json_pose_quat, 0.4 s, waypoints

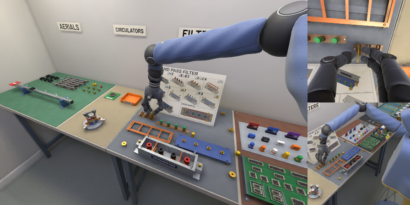R 762 247 57, 1 8 -100, 8 99 8, 13, tips 0 -18 177, 15 17 178, -15 17 178. Camera 141 27 576, 78 27 -57, 32 -95 0
{"arm": {"position": [0.762, 0.247, 0.057], "rotation": [0.002, 0.040, 0.998, 0.038], "gripper": 0.013, "thumb": [0.000, -0.018, 0.177], "index": [0.015, 0.017, 0.178], "middle": [-0.015, 0.017, 0.178]}}

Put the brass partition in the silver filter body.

{"arm": {"position": [0.762, 0.247, 0.055], "gripper": 0.005, "thumb": [0.000, -0.014, 0.177], "index": [0.015, 0.014, 0.178], "middle": [-0.015, 0.012, 0.178]}}
